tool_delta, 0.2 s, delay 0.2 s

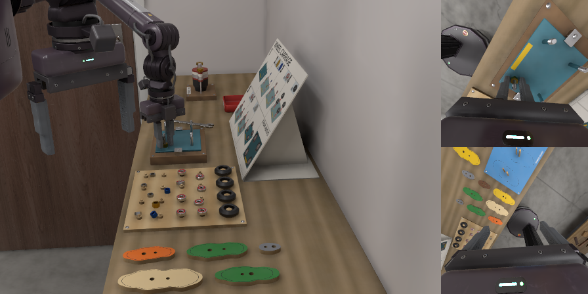R -187 259 662, 0 100 0, -77 0 -64, 110. L -162 535 1289, 0 100 0, 83 0 56, 21. Base. Camera 571, -1 39 92, 100 2 0

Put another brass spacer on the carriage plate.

R500500500 L491493454500500506500 B500500500
